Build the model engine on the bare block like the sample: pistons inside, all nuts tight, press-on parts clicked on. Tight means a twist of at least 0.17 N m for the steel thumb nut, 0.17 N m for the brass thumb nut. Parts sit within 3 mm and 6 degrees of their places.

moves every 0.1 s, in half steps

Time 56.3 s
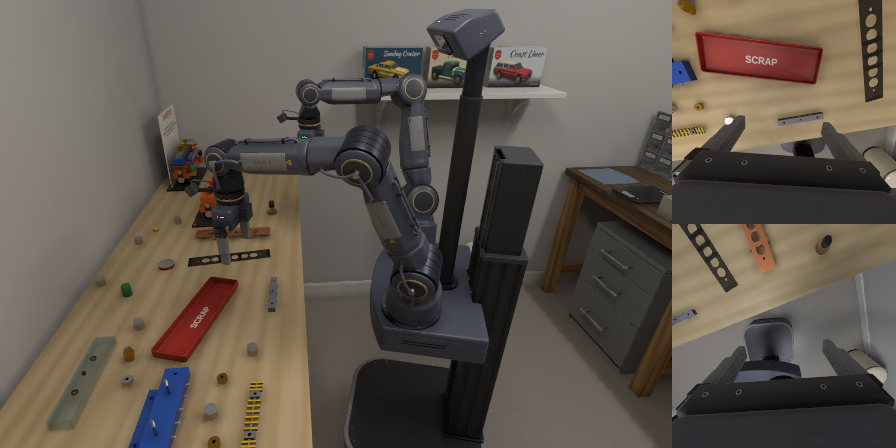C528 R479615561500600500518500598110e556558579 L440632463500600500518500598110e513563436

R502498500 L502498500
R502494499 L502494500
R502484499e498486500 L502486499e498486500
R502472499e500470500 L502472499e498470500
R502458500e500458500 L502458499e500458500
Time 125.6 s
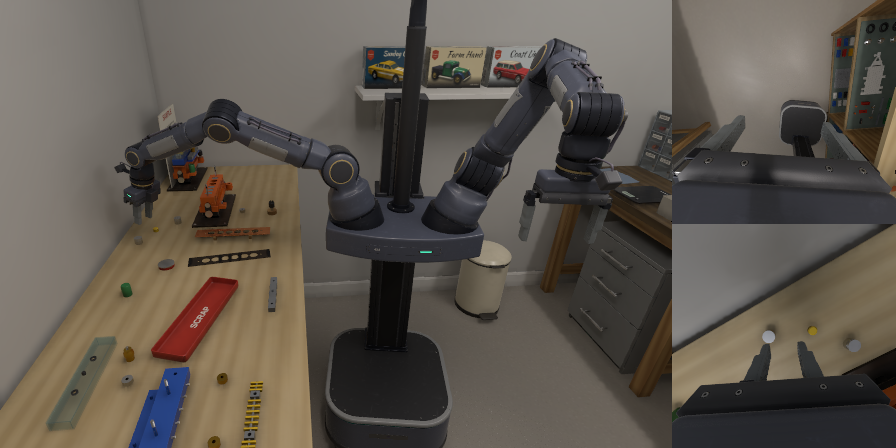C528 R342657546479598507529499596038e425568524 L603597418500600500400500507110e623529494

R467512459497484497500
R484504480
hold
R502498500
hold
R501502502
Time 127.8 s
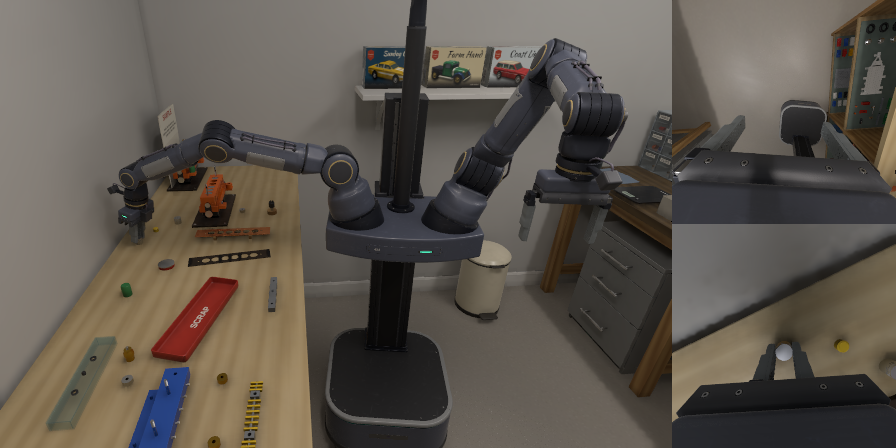C528 R338671542480598505524500597022e420583525 L604597418500600500400500507110e623529494

R501498502500500500492
hold
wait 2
R508482510500504502500e504486493
R517466523500510502500
R533456543500522500500
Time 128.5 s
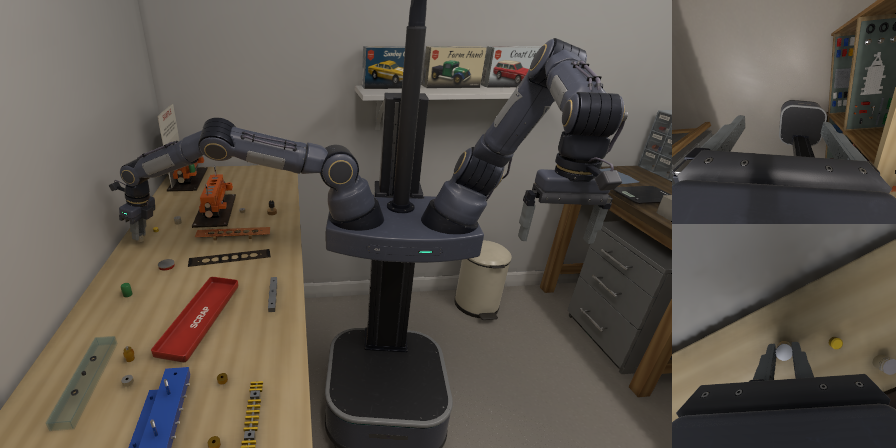C528 R339668544480598505527500596022e421579524 L603597418500600500400500507110e623529494

R544460563500532500500
R552460573500538500500
R552462573500538500500
R552462573500538500500
R553462575500538498500
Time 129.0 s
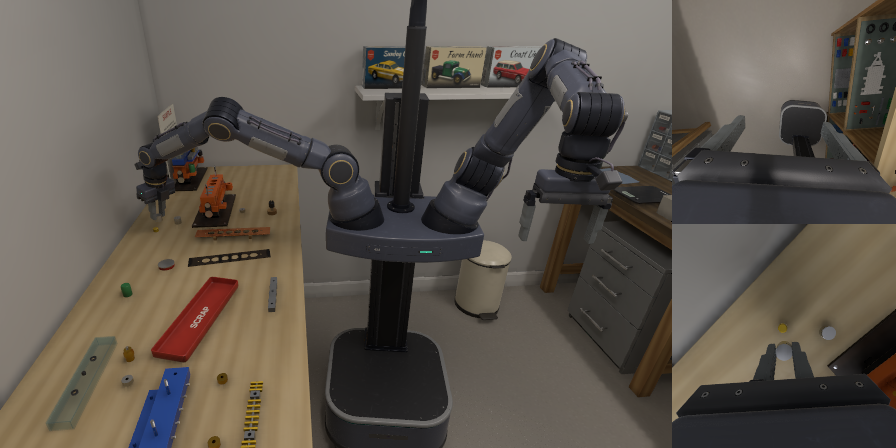C528 R351658561482598512556501583022e426566526 L604597418500600500400500507110e623529494

R553462575500538498500
R552464573500538500500
R552464571500538500500
R554462571500538500500
R554462573500538500500
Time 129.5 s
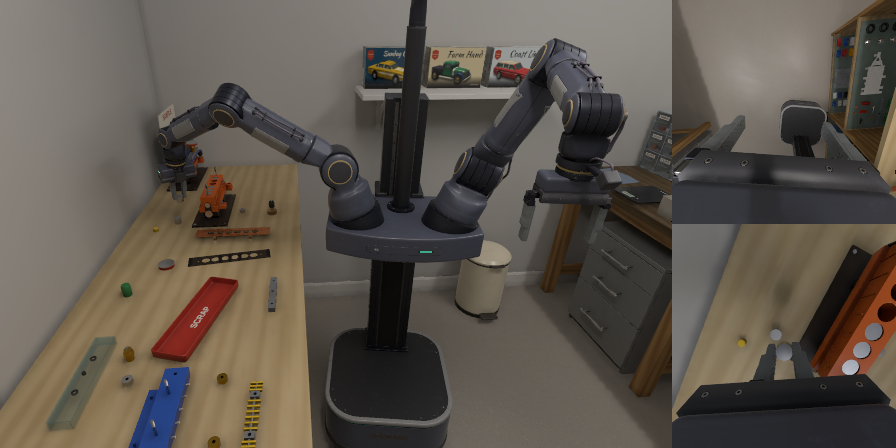C528 R365648581487598517581500558022e430559529 L603597418500600500400500507110e623529494

R554464573500538500500
R553468575500538500500
R556472574500538500500
R552478571500536500500
R553482569500536500500
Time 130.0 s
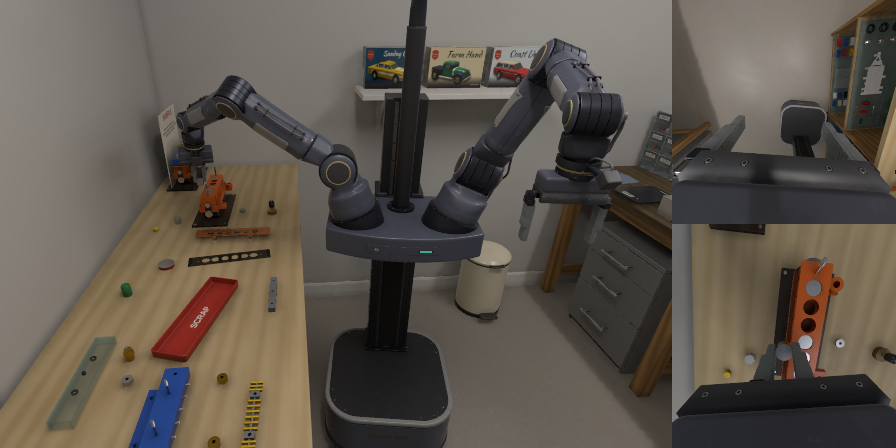C528 R378641600494598520596501527022e432555535 L603597418500600500400500507110e623529494

R542490556500530500500
R531492541500522500500
R516494520
R504498507500502500500
R502500500
